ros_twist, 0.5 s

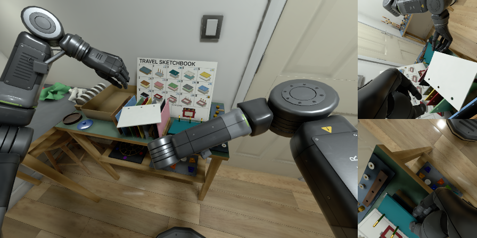R 500 0 856, 97 -16 -18, -20 -13 -97, 2, tips 15 37 124, 21 55 126, 5 53 124, -12 50 121, -28 51 109. L 582 257 1040, 42 -6 -91, 14 99 0, 1, tips 15 -35 125, 16 -58 126, 7 -44 74, -10 -41 66, -22 -39 60. Base. Head 4 33. Camera 173 8 1259, 73 6 -68, 7 -100 -1

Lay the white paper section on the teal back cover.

right_twist: {linear: {x: 0.000, y: 0.000, z: 0.000}, angular: {x: 0.00, y: 0.00, z: 0.00}}
right_gripper: {position: 0.012}
right_thumb: {thumb_x: 0.000, thumb_y: -0.010, thumb_z: 0.002}
right_index: {index_x: 0.000, index_y: 0.012, index_z: -0.002}
right_middle: {middle_x: 0.000, middle_y: 0.015, middle_z: 0.002}
right_ring: {ring_x: 0.000, ring_y: 0.022, ring_z: 0.000}
right_little: {little_x: 0.001, little_y: 0.017, little_z: 0.000}
left_twist: {linear: {x: 0.000, y: 0.000, z: 0.000}, angular: {x: 0.00, y: 0.00, z: 0.00}}
left_gripper: {position: 0.001}
left_thumb: {thumb_x: 0.000, thumb_y: 0.000, thumb_z: 0.000}
left_index: {index_x: 0.000, index_y: 0.000, index_z: 0.000}
left_middle: {middle_x: 0.000, middle_y: 0.000, middle_z: 0.000}
left_ring: {ring_x: 0.000, ring_y: 0.000, ring_z: 0.000}
left_little: {little_x: 0.000, little_y: 0.000, little_z: 0.000}
cmd_vel: {linear: {x: 0.000, y: 0.000}, angular: {z: 0.000}}
head: {pan: 0.00, tilt: 0.00}
